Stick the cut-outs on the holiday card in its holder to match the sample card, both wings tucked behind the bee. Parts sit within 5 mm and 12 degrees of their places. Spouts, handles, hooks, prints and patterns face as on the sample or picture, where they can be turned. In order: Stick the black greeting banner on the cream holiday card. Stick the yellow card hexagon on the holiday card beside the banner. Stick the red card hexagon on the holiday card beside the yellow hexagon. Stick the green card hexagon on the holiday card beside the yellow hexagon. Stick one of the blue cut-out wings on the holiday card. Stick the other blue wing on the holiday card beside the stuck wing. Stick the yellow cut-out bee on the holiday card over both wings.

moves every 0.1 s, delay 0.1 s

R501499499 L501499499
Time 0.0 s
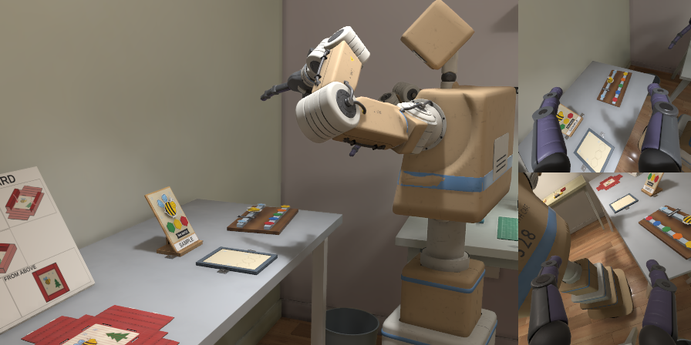C511 R586563689460550423431538561126t500426646i500574647e671536748 L519523611474546585596521518126t500575646i500426647e530521507

R501497499 L501497499
R501492499e499493500 L501492499e496495503
R501485500e500485500 L502485500e494489504
R501480500e500479500 L502480500e495484505
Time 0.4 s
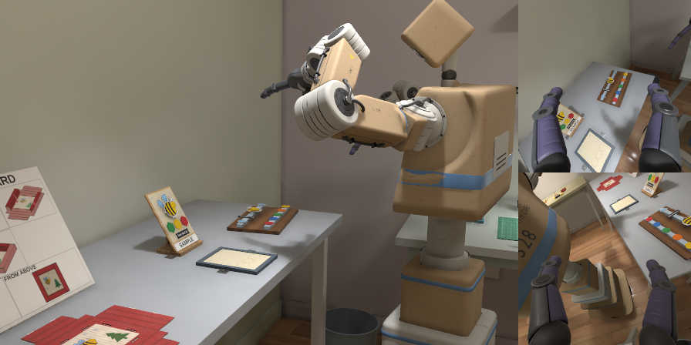C511 R586560689460550423431538561126t500426646i500574647e671535748 L519521611474546585596521518126t500575646i500426647e529520508

R501476499e500478500 L501475499e493482508
R501477499e499479500 L501477499e494483507
R501480500e499481500 L501480499e495484505
R501481500e500480500 L501481500e497483503
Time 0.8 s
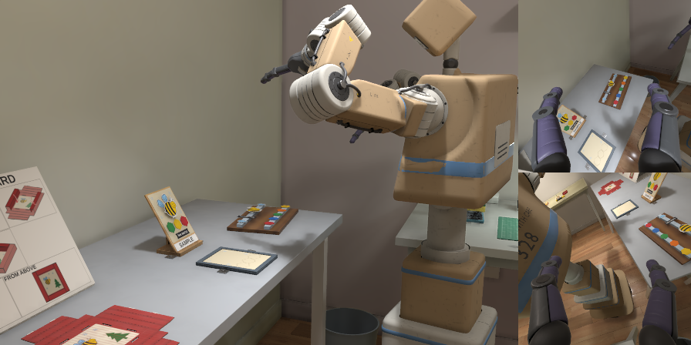C511 R586550689460550423431538561126t500426646i500574647e672523748 L519511611474546585596521518126t500575646i500426647e527511511

R501482499e500481500 L501482500e498484502
R501482499e499483500 L502482499e497485503
R501483499e499482500 L502482499e497485503
R501483500e499482500 L501482500e497485503
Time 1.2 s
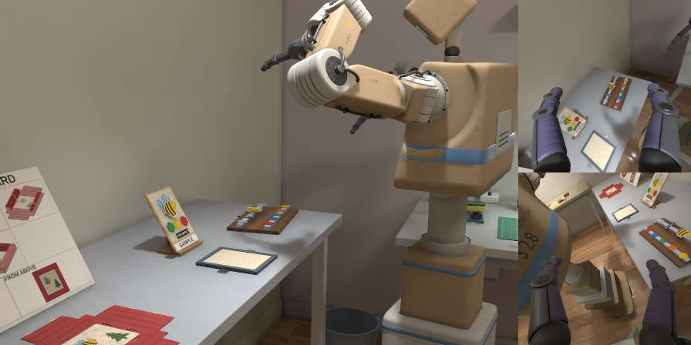C511 R586543689460550423431538561126t500426646i500574647e672515747 L519503611474546585596521518126t500575646i500426647e526504512

R501483500e499483500 L501484500e498486502
R501484499e499484500 L501484499e498486502
R501482499e499482500 L501482499e497485503
R501481499e499481500 L501481499e497484504
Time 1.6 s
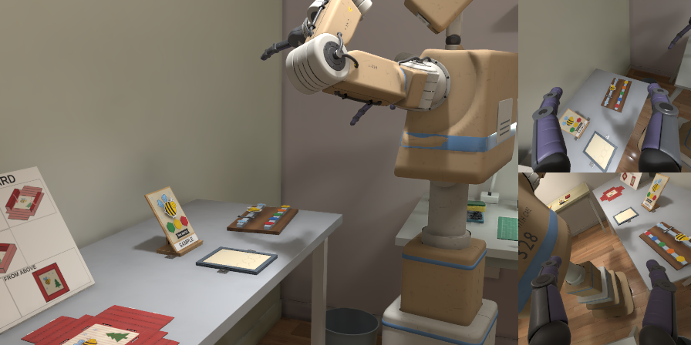C511 R586536689460550423431538561126t500426646i500574647e672510747 L519497611474546585596521518126t500575646i500426647e525499512

R501483499e499483500 L501484499e498485502
R501482499e499482500 L501481499e497484503
R502481499e499481500 L501480500e496483505
R502483500e500481500 L502484500e498485502
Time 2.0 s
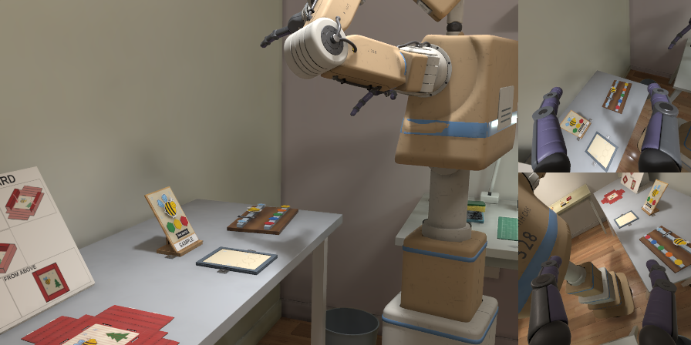C511 R586529689460550423431538561126t500426646i500574647e672501747 L519489611474546585596521518126t500575646i500426647e524492513

R501490500e499485500 L502490499e499490500
Le498498500
hold
R501498499
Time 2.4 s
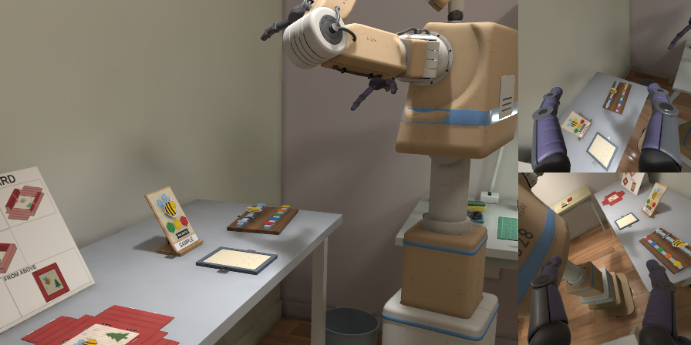C511 R586526689460550423431538561126t500426646i500574647e672495747 L519486611474546585596521518126t500575646i500426647e524488514

L501498500
hold
B500500501
B500502506
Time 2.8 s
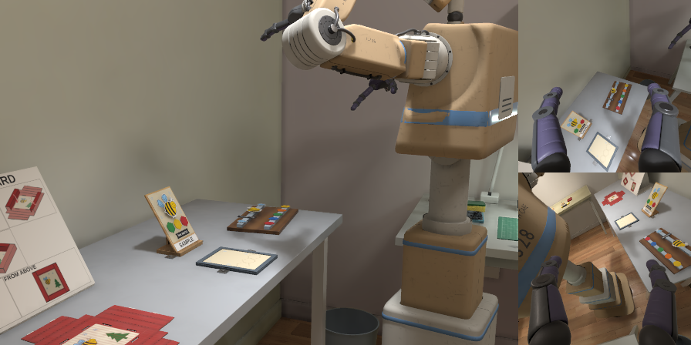C511 R586525689460550423431538561126t500426646i500574647e672496747 L519486611474546585596521518126t500575646i500426647e524488514

B499505515
B498508525
B498511533
B497513540
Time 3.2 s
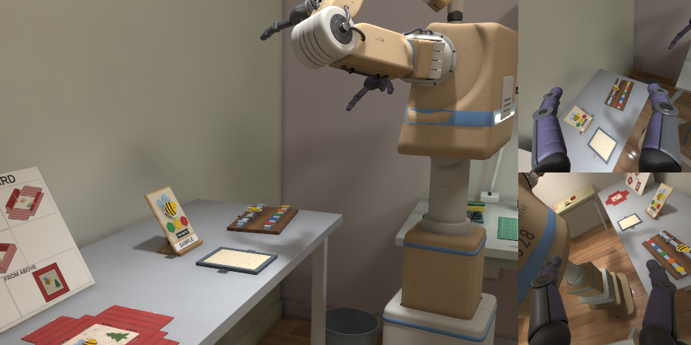C511 R580525683465550421426538556126t500426646i500574647e662496747 L518486601468546583595521524126t500575646i500426647e530488504

B496515548
B496518556
B496520562
B495522567
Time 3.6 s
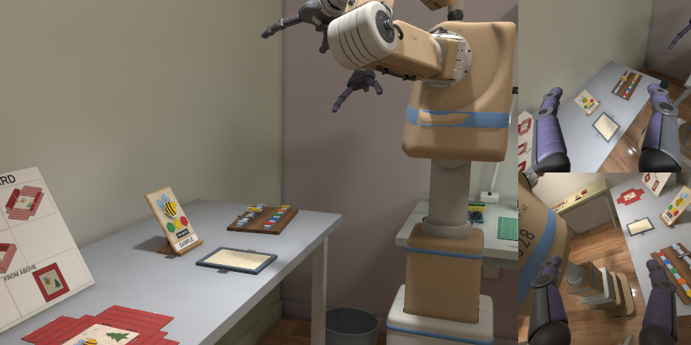C511 R566525668479550416418538543126t500426646i500574647e637496744 L520486576455546576589521539126t500575646i500426647e547488483

B494523572
B494524576
B494525578
B493526581
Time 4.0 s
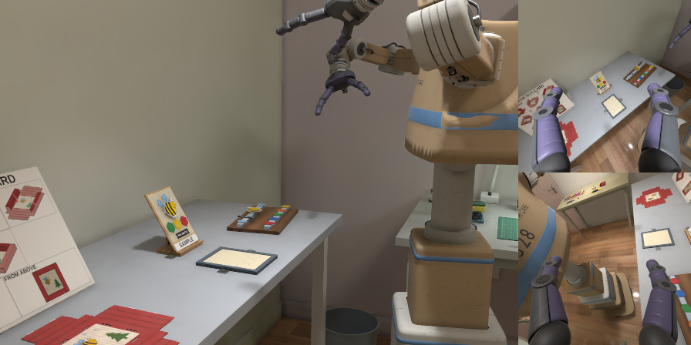C511 R554525646496550413411538526126t500426646i500574647e613496737 L526486547441546566580521556126t500575646i500426647e567488464

B493526581
B493527583
B494525579
B494524577
